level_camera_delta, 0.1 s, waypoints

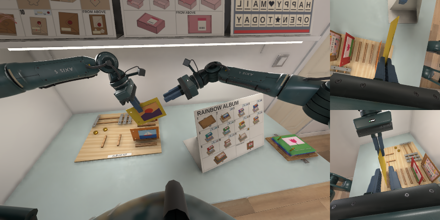R 8 256 402, -87 48 -12, -13 0 99, 20. L -108 298 375, 38 93 2, 11 -2 -99, 4. Base. Head 4 39. Camera 556, 0 63 78, 100 0 0

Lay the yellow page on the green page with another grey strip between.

R488509489499501500500 L499500500500500502496 B500499500 E500499
